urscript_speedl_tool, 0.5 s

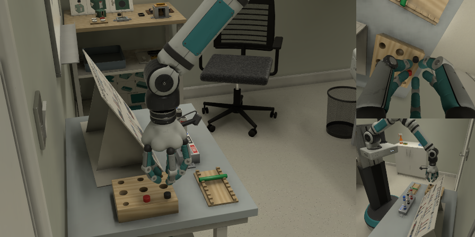R -47 608 931, 0 100 0, -29 0 -96, 30, tips 0 -23 146, 22 -7 146, 14 18 146, -14 18 146, -22 -7 147. Base. Camera 714, -1 44 90, 100 3 0

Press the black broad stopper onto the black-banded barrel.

speedl(in_tool([0.000, -0.002, 0.088, 0.00, 0.00, -0.01]), a=5)
rq_move(206)
set_thumb([0.000, 0.000, 0.000])
set_index([0.000, 0.000, 0.000])
set_middle([0.000, 0.000, 0.000])
set_ring([0.000, 0.000, 0.000])
set_little([0.000, 0.000, 0.000])
set_base([0.000, 0.000, 0.000])
